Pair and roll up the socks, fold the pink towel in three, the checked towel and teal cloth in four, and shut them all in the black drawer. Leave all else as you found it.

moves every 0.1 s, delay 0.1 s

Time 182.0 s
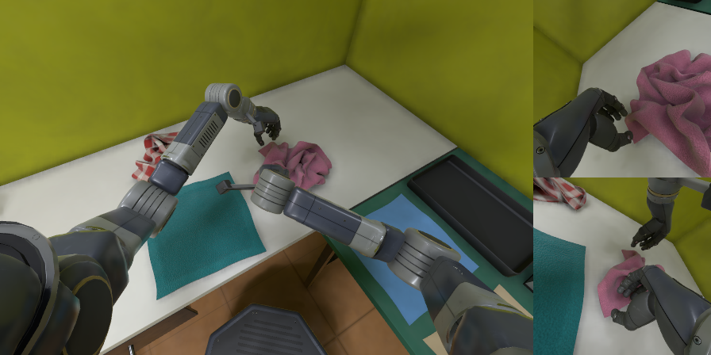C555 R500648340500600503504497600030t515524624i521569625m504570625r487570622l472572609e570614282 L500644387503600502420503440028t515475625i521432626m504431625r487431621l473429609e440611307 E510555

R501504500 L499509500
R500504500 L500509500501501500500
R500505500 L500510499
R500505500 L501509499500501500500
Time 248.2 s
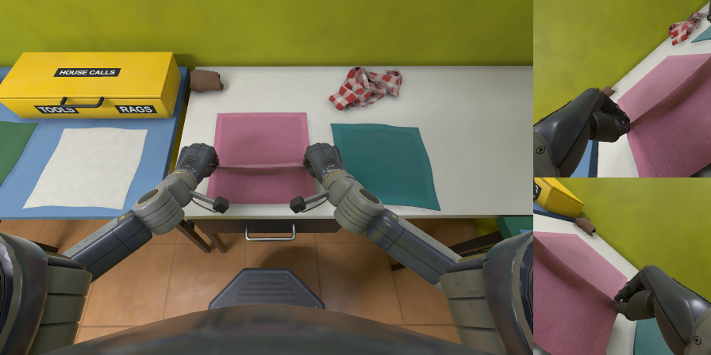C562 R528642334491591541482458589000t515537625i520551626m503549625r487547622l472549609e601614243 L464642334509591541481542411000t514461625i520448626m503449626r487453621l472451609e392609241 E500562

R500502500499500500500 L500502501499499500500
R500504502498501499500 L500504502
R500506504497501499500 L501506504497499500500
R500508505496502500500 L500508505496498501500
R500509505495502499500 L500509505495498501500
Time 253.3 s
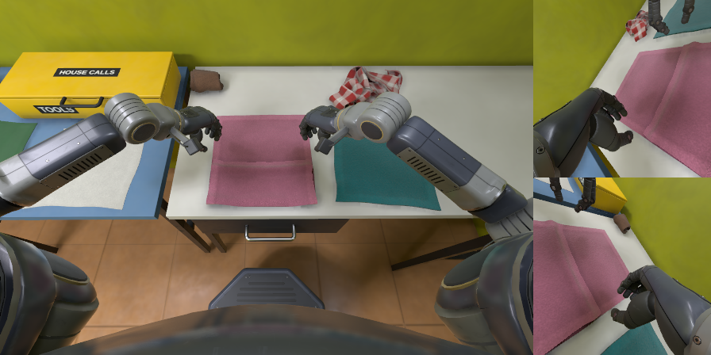C562 R530633347498600505440495580029t515525625i521569625m504568625r488569622l472570609e608597276 L461633347502600505440505420028t515475625i521432625m504431625r488431621l472430609e383583276 E500562

R503493510497487499500 L496494509497513501500e502485513
R503495508498490499500 L497495507498510501500
R502497505499493500500 L499497505499507501500
R501498502499496500500 L500498503499504500500
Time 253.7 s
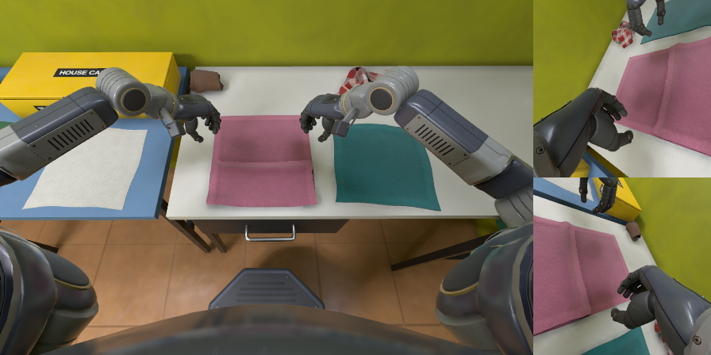C562 R532630352499600501425499566029t515525625i521569625m504568625r488569622l472570609e608590282 L460630352500600501425501434028t515475625i521432625m504431625r488431621l472430609e383576282 E500562

hold
hold
hold
hold
hold
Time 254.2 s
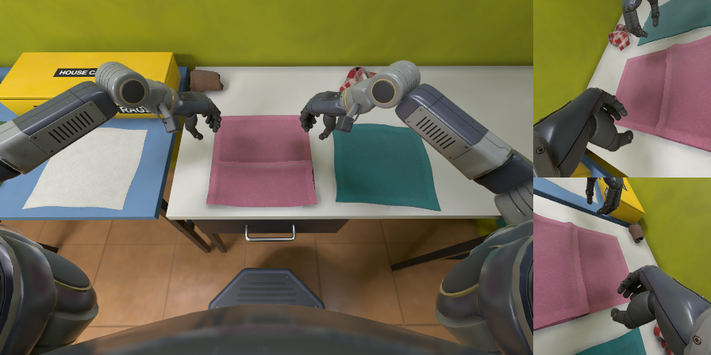C562 R532630352500600500424500565029t515525625i521569625m504568625r488569622l472570609e608590283 L460630353501600500424500435028t515475625i521432625m504431625r488431621l472430609e384576282 E500562

L499501498
hold
hold
hold
R499500503501498500500t500504499i500501500r500499500 L501500504500502500500t500499500i500501500m500501500r500501500l500501500
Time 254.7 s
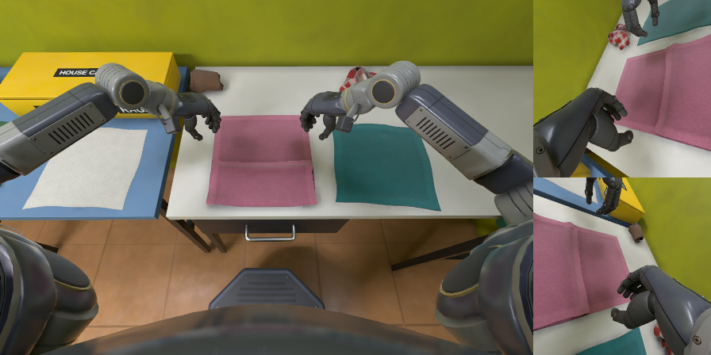C562 R532630352499600500424500565029t515525625i521569625m504568625r488569622l472570609e608590283 L460630352500600500424500435028t515475625i521432625m504431625r488431621l472430609e384577282 E500562

R499501509501497500500t500508498i500498500m500498499 L502500508500503500500
R498502515500496500500t500502500i500501501m500499500e494495513 L503501514500504500500m500501500
R497502518500494500500t500504499i500499500m500499500e491494516 L503502518501506500500
R497503519500494501500t500496500i500499500e489497516 L503503519501507499500
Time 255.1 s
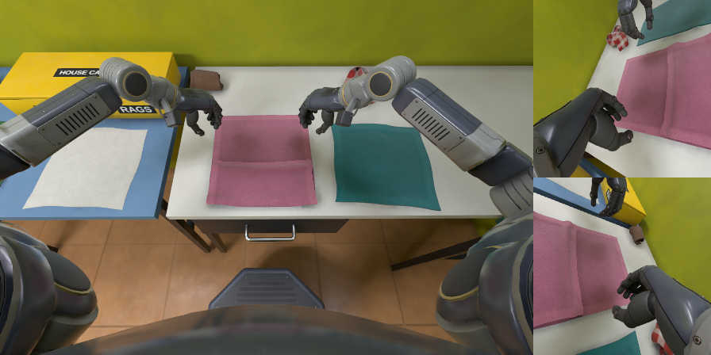C562 R531631358500600500419500559023t515530624i521569625m504567625r488568622l472570609e605588288 L461631358500600500419500441026t515474625i521433625m504432625r488432621l472430609e387578286 E500562

R497504519501494501500t500497500 L503505518501506499500
R497505518501494501500t500496501 L503506517500506500500
R497506517501494500500 L503506517500506500500
R497508516501493500500 L503506516501506499500
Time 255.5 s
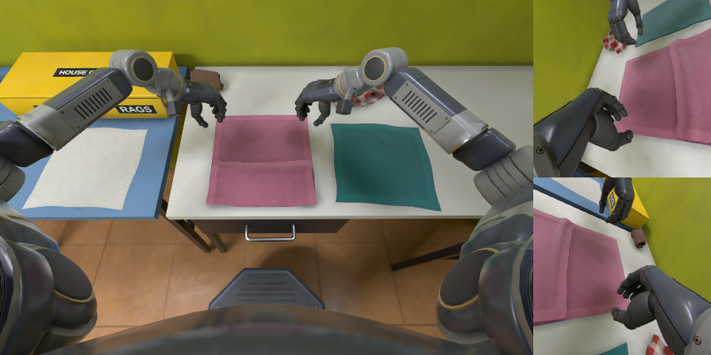C562 R530633367499600500414498552026t515526624i521568625m504567625r488568622l472570609e600588293 L462633367501600500414501449026t515474625i521433625m504432625r488432621l472430609e392580293 E500562

R497508515501493501500 L503508515501507499500e514503514
R497508514500494501500 L503508515501507500500
R497509514500494500500 L502508514501506500500
R498509514501494500500 L502509512500506499500
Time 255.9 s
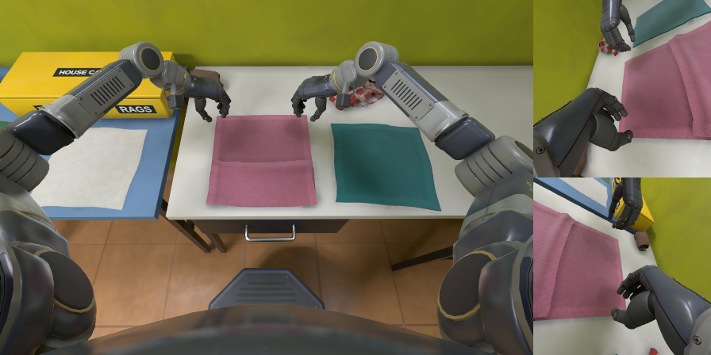C562 R528637374498600500409498542026t515526624i521568625m504567625r488568622l472570609e594589299 L463637373502600501409502458026t515474625i521433625m504432625r488432621l472430609e398581298 E500562

R498509513501494501500 L503510512500506499500
R497510511501494501500 L503510512501506500500
R498511511501494500500 L502510511501506500500
R498511511500494500500 L502511510501506500500
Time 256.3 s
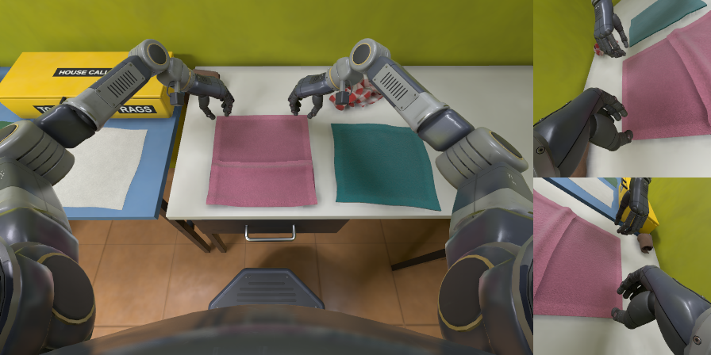C562 R527641379497600501406496535026t515526624i521568625m504567625r488568622l472570609e589589302 L464641378503600501406503465026t515474625i521433625m504432625r488432621l472430609e404583302 E500562

R498511511500494500500 L502512510501505500500
R498514509501495500500 L502514510500505500500
R498516508501496500500 L502515508500505500500
R499515504500497500500 L502515504
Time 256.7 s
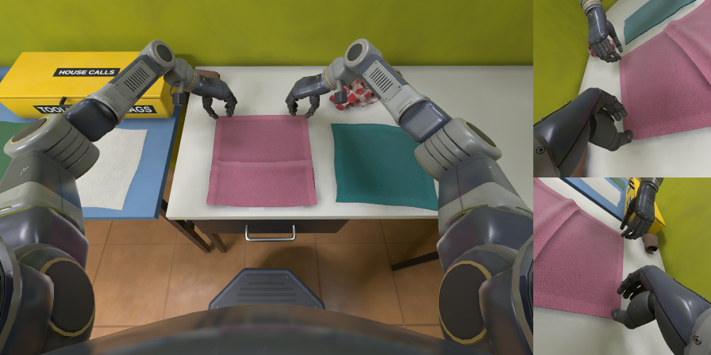C562 R527648384496600501404496526026t515526624i521568625m504567625r488568622l472570609e578589308 L465648384503600501403503474026t515474625i521433625m504432625r488432621l472430609e415585307 E500562

R499512500500498500500 L501513501500502500500
R500509498 L500509499
R500506498 L500505498
L500504498
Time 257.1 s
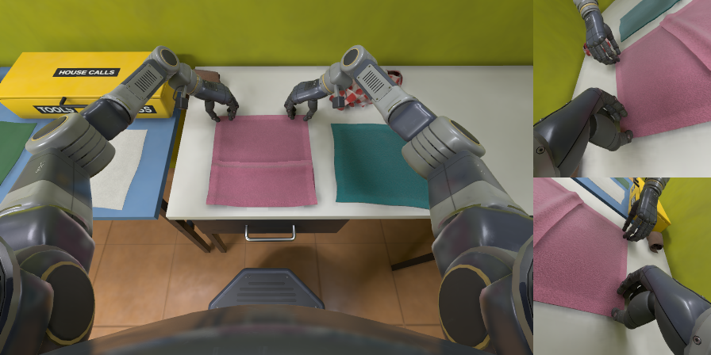C562 R526652385496600501403496524026t515526624i521568625m504567625r488568622l472570609e575590309 L465652384504600501403504476026t515474625i521433625m504432625r488432621l472430609e418586309 E500562

R500504499
Ri501500500
Rm500501500
Rt500504500i500497500m500496500r500496500l500496500 Lt500496500i500504500m500505500r500504500l500504500
R499504499t500505500i500496500r500495500l500495500 L501504499t500495500i500505500l500505500
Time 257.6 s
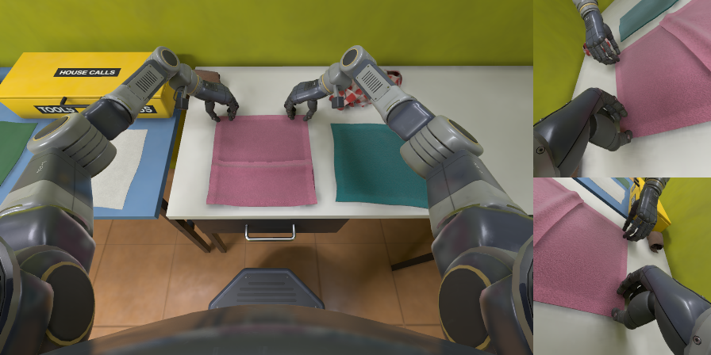C562 R526652386497600501403496524026t515526624i521567625m504567625r488568622l472570609e575590310 L465652385503600501403503476026t515473625i521433625m504433625r488432621l472430609e418587309 E500562

R498504499i500496500m500496500r500495500l500495500 L502504499t500495500i500505500m500505500r500505500l500505500
R497504499t500505500i500495500m500495500r500495500l501494500 L503504499t501495500i500506500m500506500r500505500l500505500
R497504499t501505500i500495500m500495500r500495500l501494500 L503504499t501495500i500506500m500506500r500505500l500505500
R497504499t501505500i500495500m500495500r500495500l500495500 L503504499t501495500i500506500m500506500r500505500l500505500
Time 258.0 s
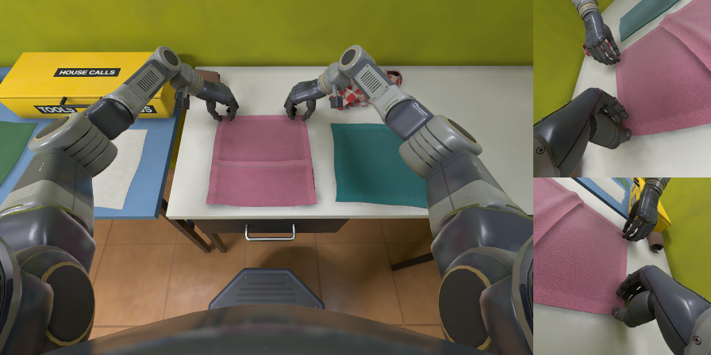C562 R525652386497600501403496524017t514530624i521562625m504562625r488561622l472563609e574589310 L467652385503600501403504476014t514469625i521439626m504439626r488439621l472437609e419587310 E500562

R497504499t501505500i500495500m500495500r500495500l500495500e496498503 L503504499t501495500i500506500m500506500r500505500l501505500
R497504499t500505500i500495500m500495500r500495500l500495500 L503504499t500494500i500507500m500506500r500505500l501505500
R497504499t500506500i500494500m500495500r500495500l500495500 L502504499t500494499i500507499m500506499r500505500l500505500
R498504499t500507500i500494500m500494500r500494500l500495500 L501504499i500507498m500507499r500505500l500505500
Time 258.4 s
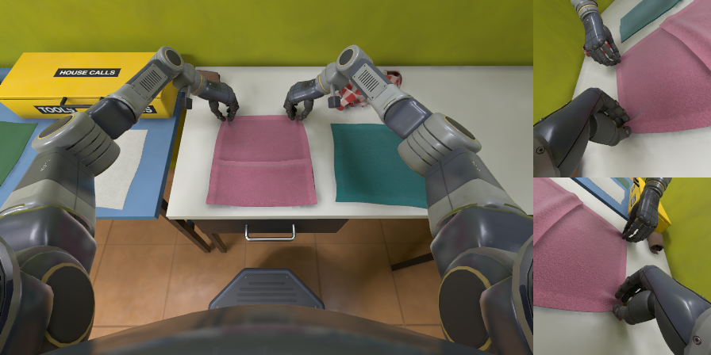C562 R524652386496600501403496524008t514534625i521556626m504556626r488555622l472556609e573589310 L468652385504600501403504476004t514465625i521446626m504446626r487445622l473444609e420587310 E500562

Rt501504499i500494499m500494499r500494500l500494500 Lt501497499i500503499m500506499r500505500l500505500
Rt501502499i500493499m500494500r500495500 Lt502492498i500504499m501501499r500506500l500505500
Ri500493498m500494499 Lt503481494i499510497m501503498r500504500
Rt502516495i499494497m501497498 Lt504471488i498515494m501506496
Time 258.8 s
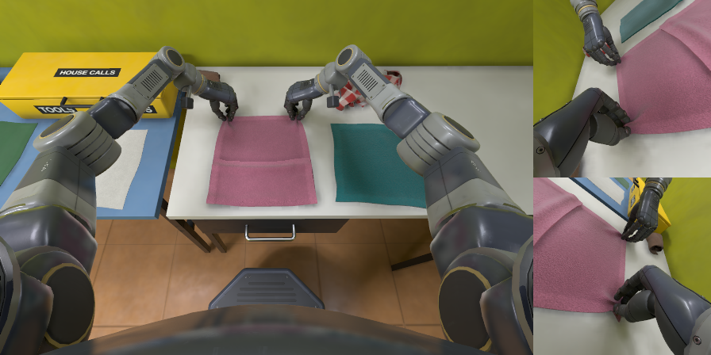C562 R523652386496600501403496524003t514533625i522552626m503551626r488548622l472550609e573589311 L468652386504600501403504476001t514465625i521448626m504450625r487452622l472450609e420587310 E500562

Rt503527491i498490496m501496497 Lt505468486i498517492m500508496
Rt505535486i498486493m501494496 Lt505468486
Lm501508496
hold
